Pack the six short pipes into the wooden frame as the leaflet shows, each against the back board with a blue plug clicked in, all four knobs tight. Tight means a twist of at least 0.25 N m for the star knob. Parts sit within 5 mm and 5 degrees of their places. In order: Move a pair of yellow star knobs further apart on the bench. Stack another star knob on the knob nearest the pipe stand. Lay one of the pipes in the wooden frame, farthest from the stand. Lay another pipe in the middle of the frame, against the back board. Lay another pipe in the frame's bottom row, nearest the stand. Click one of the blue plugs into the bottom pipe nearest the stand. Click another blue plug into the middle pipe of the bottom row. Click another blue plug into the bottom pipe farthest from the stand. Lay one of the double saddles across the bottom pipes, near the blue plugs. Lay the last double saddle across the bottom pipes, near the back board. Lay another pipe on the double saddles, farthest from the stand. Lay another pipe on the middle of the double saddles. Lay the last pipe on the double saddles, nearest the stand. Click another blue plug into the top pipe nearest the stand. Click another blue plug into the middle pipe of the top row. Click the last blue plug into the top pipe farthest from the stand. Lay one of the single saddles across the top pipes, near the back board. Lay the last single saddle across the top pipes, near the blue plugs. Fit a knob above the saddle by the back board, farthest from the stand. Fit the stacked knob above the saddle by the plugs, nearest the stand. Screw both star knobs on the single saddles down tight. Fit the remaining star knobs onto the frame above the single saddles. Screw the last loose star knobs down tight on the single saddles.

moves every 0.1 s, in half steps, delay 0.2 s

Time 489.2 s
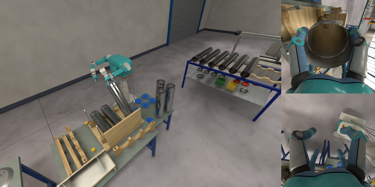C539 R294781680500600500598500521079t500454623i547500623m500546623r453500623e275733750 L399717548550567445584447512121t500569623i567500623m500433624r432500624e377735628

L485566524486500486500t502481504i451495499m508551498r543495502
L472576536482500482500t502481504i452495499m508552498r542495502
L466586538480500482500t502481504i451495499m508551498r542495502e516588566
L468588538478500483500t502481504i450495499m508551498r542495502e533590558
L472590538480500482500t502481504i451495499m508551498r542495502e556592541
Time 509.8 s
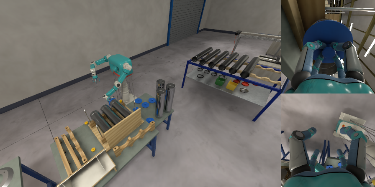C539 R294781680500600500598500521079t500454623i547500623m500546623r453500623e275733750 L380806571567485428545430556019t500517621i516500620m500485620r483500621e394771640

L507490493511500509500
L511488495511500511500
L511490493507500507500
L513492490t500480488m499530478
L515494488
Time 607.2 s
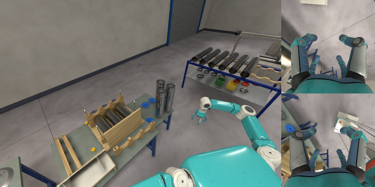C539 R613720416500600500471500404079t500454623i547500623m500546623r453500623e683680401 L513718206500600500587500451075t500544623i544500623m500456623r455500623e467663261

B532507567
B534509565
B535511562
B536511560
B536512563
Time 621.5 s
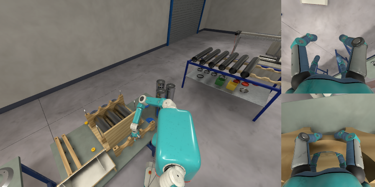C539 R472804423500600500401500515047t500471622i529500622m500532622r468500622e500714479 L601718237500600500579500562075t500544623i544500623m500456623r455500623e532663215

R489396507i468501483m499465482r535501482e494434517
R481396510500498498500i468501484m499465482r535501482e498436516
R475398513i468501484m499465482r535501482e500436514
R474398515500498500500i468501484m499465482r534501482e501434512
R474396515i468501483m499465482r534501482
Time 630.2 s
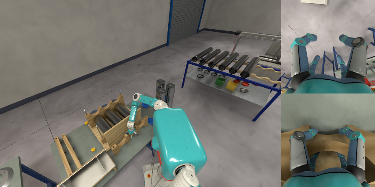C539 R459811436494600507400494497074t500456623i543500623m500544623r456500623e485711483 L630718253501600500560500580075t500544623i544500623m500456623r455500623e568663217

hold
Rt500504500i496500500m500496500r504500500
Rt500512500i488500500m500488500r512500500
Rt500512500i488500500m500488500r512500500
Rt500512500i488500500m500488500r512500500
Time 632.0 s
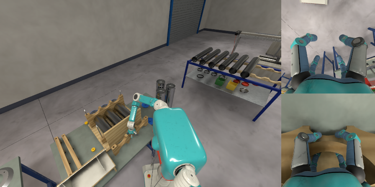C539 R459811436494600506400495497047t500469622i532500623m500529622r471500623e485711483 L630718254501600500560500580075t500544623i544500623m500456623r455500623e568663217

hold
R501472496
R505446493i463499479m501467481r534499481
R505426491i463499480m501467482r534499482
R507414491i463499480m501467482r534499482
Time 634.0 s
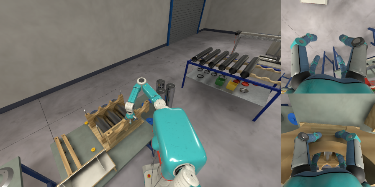C539 R463734431494600506400494495047t500469622i532500623m500529622r471500622e496669493 L630718254501600500560500580075t500544623i544500623m500456623r455500623e568663217

R484420516500478498500i463497480m503467482r533497482e520470502
R478442519500470498500i462497479m503467482r533497482e516478502
R476462521500466498500i462497479m503467482r533497482
R475472523501464496500i462497479m503467482r533497482
R475474523501464496500i462497479m503467482r533497482
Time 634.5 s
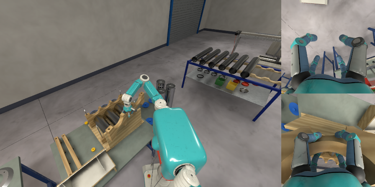C539 R458717436495600505404496471047t500469622i532500623m500529622r471500622e501663494 L630718254501600500560500580075t500544623i544500623m500456623r455500623e568663217

R476478521500464498500i463497480m503467482r533497482
R476480521500464498500i462497479m503467482r533497482
R478484521500464498500i462497479m503467482r533497482
R480488519500464500500i462497479m503468482r533497482
R482492516500464500500i462497479m503468482r533497482
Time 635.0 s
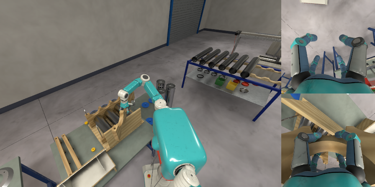C539 R451713442496600503420499440047t500469622i532500623m500529622r471500622e502663495 L630718254501600500560500580075t500544623i544500623m500456623r455500623e568663217

R482492516500464498500i462497479m503468483r533497483
R482492516500464498500i462497478m503468482r532497482
R482494516500464498500i463497479m503468483r532497482
R482494516500464498500i463497480m503468483r532497483
R482492516500464500500i462497479m504468483r532497483
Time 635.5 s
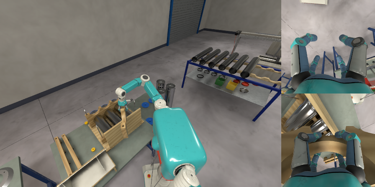C539 R446713447497600501445499416047t500469622i532500623m500529622r471500622e502664495 L630718254501600500560500580075t500544623i544500623m500456623r455500623e568663217

R484490516500464500500i462497479m504468483r532496483
R484492516500464498500i463497479m504468483r532496483
R482492516500464498500i462497479m504468483r532496483
R482492518500464498500i462497479m504468483r532496483
R482492516500464498500i462496479m504468483r532496483e496498497
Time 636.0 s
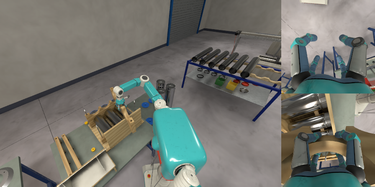C539 R441712452498600500478500403047t500469622i532500623m500529622r471500622e500666495 L630718254501600500560500580075t500544623i544500623m500456623r455500623e568663217

R484494514498464500500i462496479m504468483r532496483e496498497
R485492510498464500500i462496479m504468483r532496483e494500497
R487492510498464500500i462496479m504468483r532496483
R487494508498464500500i462496479m504468483r532496483
R487494508500464500500i463496479m504468483r532496483
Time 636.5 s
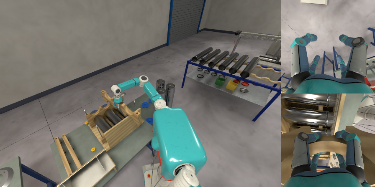C539 R436712456499600498513498401047t500469622i532500623m500529622r471500622e498666494 L630718254501600500560500580075t500544623i544500623m500456623r455500623e568663217

R489494507500464500500i462496479m504468483r532496483
R489494507498464500500i463496479m504469483r532496483
R487492508498464498500i462496479m504469483r532496483
R487492508498464498500i462496478m504469483r532496483
R487494508498464500500i462496479m504469483r532496483
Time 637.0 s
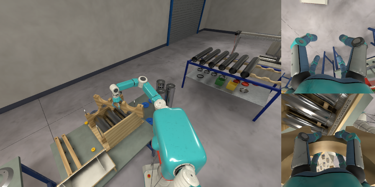C539 R431713458501600496549496413047t500469622i532500623m500529622r471500622e496668493 L630718254501600500560500580075t500544623i544500623m500456623r455500623e568663217

R489494507498464500500i463496479m504469483r531496483
R489494509498464500500i463496479m504469484r531496484
R489494507498464500500i462496478m504469483r531496483
R489494507500464500500i462496479m504469484r531496484
R489494509500464500500i462496479m505469484r531496484
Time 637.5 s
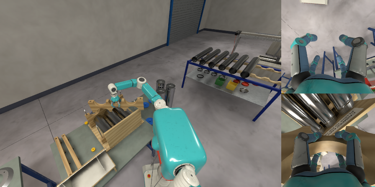C539 R428713460503600495574495433047t500469622i532500623m500529622r471500622e493669491 L630718254501600500560500580075t500544623i544500623m500456623r455500623e568663217

R491496509498464500500i462496479m505469484r531495484
R493496509498464502500i462496479m505469484r531495484e496496497
R493496509498464502500i462496479m505469484r531495484
R491496509498464500500i462496479m505469484r531495484
R491498509498464500500i462496479m505469484r531495484
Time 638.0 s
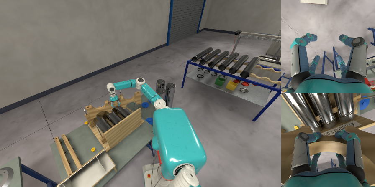C539 R425714463504600495594495466047t500469622i531500623m500529622r471500622e491670490 L630718254501600500560500580075t500544623i544500623m500456623r455500623e568663217

R493496511498466500500i463496479m505469484r531495484
R497494506498480500500i462496479m505469484r531495484
Ri462495478m505469484r531495484
Ri462496478m505469484r531495484
Ri462495478m505469484r531495484
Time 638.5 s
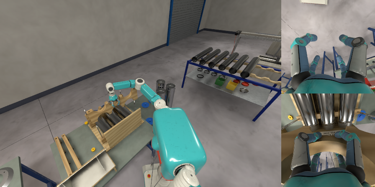C539 R423715465505600494599494485047t500469622i532500623m500529622r471500622e490671490 L630718254501600500560500580075t500544623i544500623m500456623r455500623e568663217

Ri462495478m505469484r531495484
Ri462495478m505470484r531495484
R504492498i462495478m505470484r531495484
Ri462495478m505470484r531495484
R504494500i462495478m505470484r531495484
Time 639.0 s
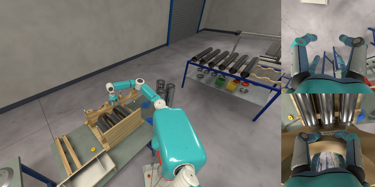C539 R423715465505600494599494485047t500469622i531500623m500529622r471500622e490671490 L630718254501600500560500580075t500544623i544500623m500456623r455500623e568663217

Ri462495478m505470484r530495484
Ri462495478m505470485r530495485
Ri462495478m505470485r530495485
R500492500500494500500i461495477m505470484r530495484
R498494502500482500500t500527487i461495477m505470484r530495484
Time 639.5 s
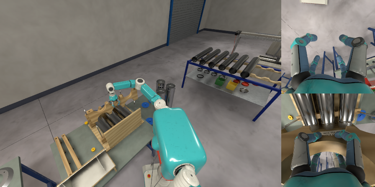C539 R424715465505600494599494485047t500469622i531500623m500529622r471500622e490671490 L630718254501600500560500580075t500544623i544500623m500456623r455500623e568663217

R497494504498482502500i462495478m506470484r530494484
Ri463495479m506470485r530494485
R502492500500498500500t501526488i462495478m506470485r530494485
Ri461495477m506470485r530494485
Ri461495477m506470485r530494485
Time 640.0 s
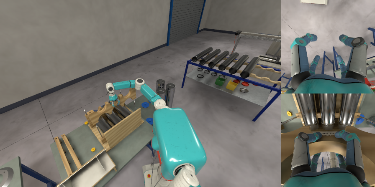C539 R423715466505600494600495495047t500469622i531500623m500530622r470500622e489671490 L630718254501600500560500580075t500544623i544500623m500456623r455500623e568663217

R502502500i462495478m506470485r530494485
R504516498500500502500i462495478m506470485r530494485
R506522497i462495478m506470485r530494485
R506520497500500502500i462495478m506470485r530494485
R504518498500500502500i462495478m506470485r530494485
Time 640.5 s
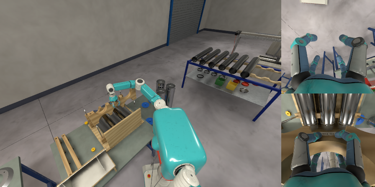C539 R423719465504600495600495495047t500469622i531500623m500530622r470500622e490673490 L630718254501600500560500580075t500544623i544500623m500456623r455500623e568663217

R502516498i462495478m506470485r530494485
R502514500i462495478m506470485r530494485
R502514500i461495477m506470485r530494485
R502508500i462495477m506470485r530494485
Ri462495478m506471485r530494485
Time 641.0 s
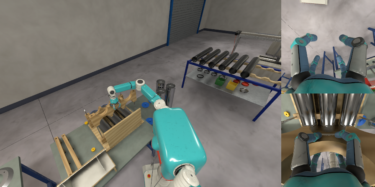C539 R424726465504600495600496495047t500469622i531500623m500530622r470500622e491675491 L630718254501600500560500580075t500544623i544500623m500456623r455500623e568663217

Ri462494478m506471485r530494485
Ri461495477m506471485r530494485
Ri461495477m506471485r530494485
R502508498t501527487i461494477m506471485r530494485
R502534498i461494477m506471485r530494485
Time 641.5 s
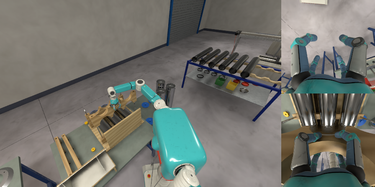C539 R424727465504600495600496495047t500469622i531500623m500530622r470500622e491675491 L630718254501600500560500580075t500544623i544500623m500456623r455500623e568663217

R502558500t501526488i461494477m506471485r530494485e496516500
R502574500i462494477m506471485r530494485e496522500
R502582500t501527487i463494478m506471485r529494485e492532499
R502584500i462494478m506471485r529494485e494534499
R502584500i462494478m507471485r529494485e492536497
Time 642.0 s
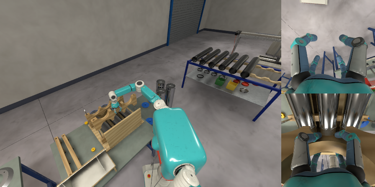C539 R424747465504600495600496495047t500469622i531500623m500530622r470500622e490681491 L630718254501600500560500580075t500544623i544500623m500456623r455500623e568663217

R502584500i462494477m507471485r529493485e489538493
R502582500t501526488i461494477m507471485r529493485e491538493
R500582500i462494478m507471485r529493485e484540488
R502580500t501527487i463494478m507471485r529493485
R502568498t501526488i461494477m507471486r529493486
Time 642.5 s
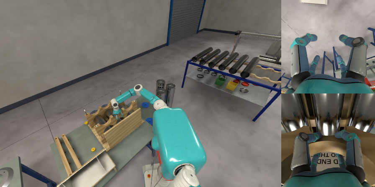C539 R424771465504600495600496495047t500469622i531500623m500530622r470500622e487692489 L630718254501600500560500580075t500544623i544500623m500456623r455500623e568663217

R502554500t501526488i462494478m507471486r529493486
R502536500i462494478m507471486r529493486
R502518500t501527487i462494477m507471485r529493485
R502502500t501527487i462494477m507471485r529493485
Rt501526488i462494477m507471486r529493486
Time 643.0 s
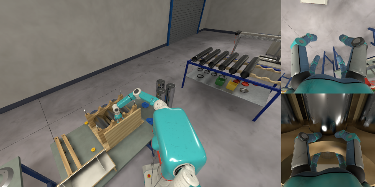C539 R424785465503600495600496495047t500469622i531500623m500530622r470500622e485700487 L630718254501600500560500580075t500544623i544500623m500456623r455500623e568663217

R500496500t501526488i462494478m507471486r529493486
Rt501526488i462494478m507471486r529493486
R500500500t500514495i479498492m503484495r516497495
Rt500501500i499500500m500499500r501500500
Rt500499500i501500500m500501500r499500500
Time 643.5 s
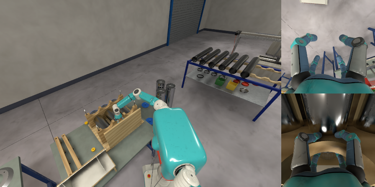C539 R424785465503600495600496495047t500469622i531500623m500530622r470500622e485701487 L630718253501600500560500580075t500544623i544500623m500456623r455500623e568663217

Rt500498500i502500500m500502500r498500500
Rt500497500i503500500m500503500r497500500
Rt500492500i508500500m500508500r492500500
Rt500487500i512500500m500513500r487500500
R502498500t500491500i509500500m500511500
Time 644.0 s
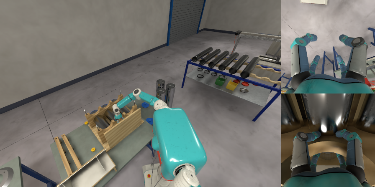C539 R424786465503600495600496495061t500462623i538500623m500537623r463500623e485701486 L630718253501600500560500580075t500544623i544500623m500456623r455500623e568663217

Rt500496500i505500500m500506500r494500500
Ri501500500r499500500
hold
hold
R500488500
R500468500
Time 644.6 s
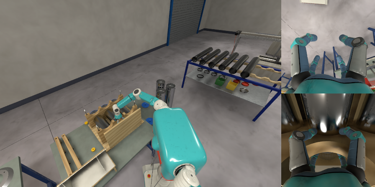C539 R424786465504600495600496495076t500455623i544500623m500544623r456500623e485701487 L630718253501600500560500580075t500544623i544500623m500456623r455500623e568663217

R500448500
R502434500
R502420500
R500402500e512448513
R500394500e512444513
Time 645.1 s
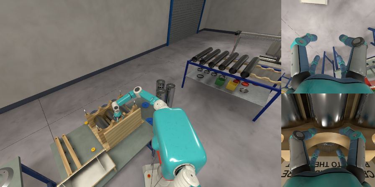C539 R424768465503600495600497495076t500456623i544500623m500544623r456500623e487693489 L630718254501600500560500580075t500544623i544500623m500456623r455500623e568663217

R502392500
R500390500
R500390500
R500398500
R500414500
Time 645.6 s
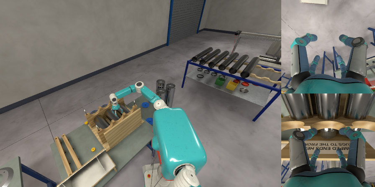C539 R424739465503600495600497495076t500456623i544500623m500544623r456500623e490680492 L630718254501600500560500580075t500544623i544500623m500456623r455500623e568663217

R500440500
R500472500
hold
hold
hold
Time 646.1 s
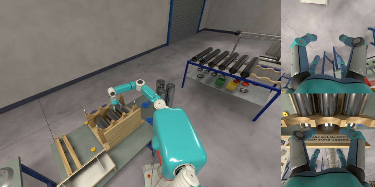C539 R424728465503600495600496495076t500456623i544500623m500544623r456500623e491676491 L630718253501600500560500580075t500544623i544500623m500456623r455500623e568663217

hold
hold
R500500500
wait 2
R500498500
hold
R503496496
R522488481
R544480462
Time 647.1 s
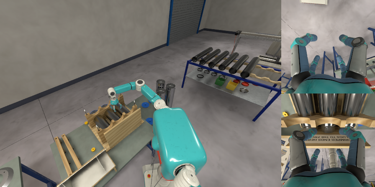C539 R424729465504600495600496495076t500456623i544500623m500544623r456500623e491676491 L630718254501600500560500580075t500544623i544500623m500456623r455500623e568663217

R562474448
R573472441e532472512
R568474445
R555478457
R531488476
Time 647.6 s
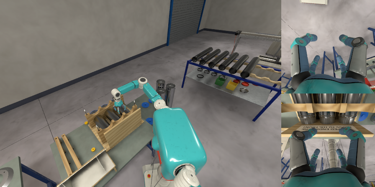C539 R441722450503600495600497495076t500456623i544500623m500544623r456500623e498670495 L630718253501600500560500580075t500544623i544500623m500456623r455500623e568663217

R509494493500500500500
hold
hold
hold
B499500497
B496500491
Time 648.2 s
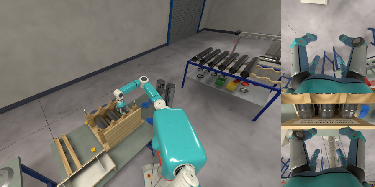C539 R444721448503600495600497495076t500456623i544500623m500544623r456500623e500669495 L630718253501600500560500580075t500544623i544500623m500456623r455500623e568663217

B493500483
B490500475
R506496501 L504500500 B487499469
R504498501 B485499463
B483499455
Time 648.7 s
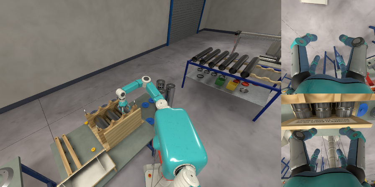C539 R454721454503600495599497489076t500456623i544500623m500544623r456500623e512669498 L629718249501600500565500576075t500544623i544500623m500456623r455500623e564663216

R500498502 B480499448
L500498498 B477498442
B475498433
R502498500 B473498423
B471498414
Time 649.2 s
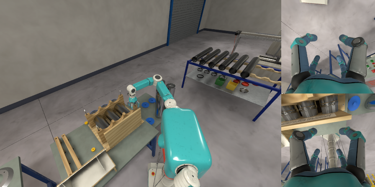C539 R481721467502600495597497475076t500456623i544500623m500544623r456500623e546669501 L622718237501600500576500566075t500544623i544500623m500456623r455500623e553663215

R502498500 B469498406
L500500498 B468498399
B466498394
R500498502 L498496500500502500500 B464499389
L500498498 B463499386
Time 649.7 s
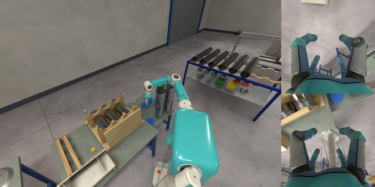C539 R521721479501600494589497455076t500456623i544500623m500544623r456500623e597669497 L609718224500600500588500548075t500544623i544500623m500456623r455500623e535663217

B462498386
B460497386
B460497384
B461496384
B461495385
